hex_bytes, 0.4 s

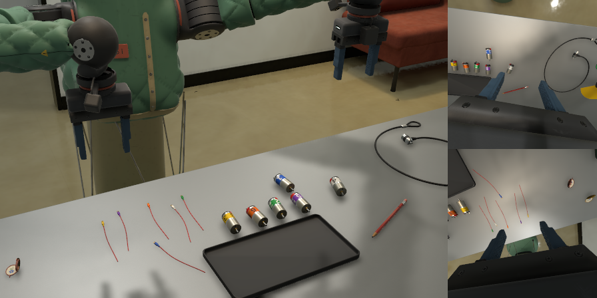R -222 498 880, 0 100 0, -94 0 -34, 71. L 297 434 1129, -1 100 1, 94 0 34, 72. Camera 700, 0 49 87, 100 -1 0

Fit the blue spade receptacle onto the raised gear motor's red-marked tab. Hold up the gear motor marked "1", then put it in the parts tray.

995671A3981E830679DE674B527AE382391374FA80
